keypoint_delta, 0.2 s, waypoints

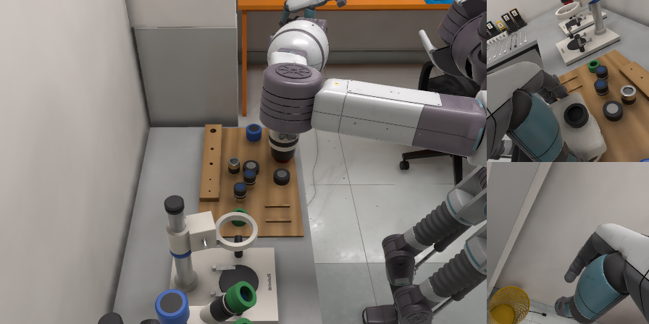R 163 840 1470, -18 98 3, -97 -18 16, 15, tips 22 33 154, 23 83 155, 9 55 93. L 119 891 1068, -17 98 -1, 1 1 100, 93, tips 23 -1 154, 34 -115 154, 9 -115 154. Base. Camera 1893, 0 70 71, 100 0 0

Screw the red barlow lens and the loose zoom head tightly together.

R501500500504502498495500500t500500500i500500500m500500500 L497491511454498453560502512t500458497i499521501m500520498 B500500500
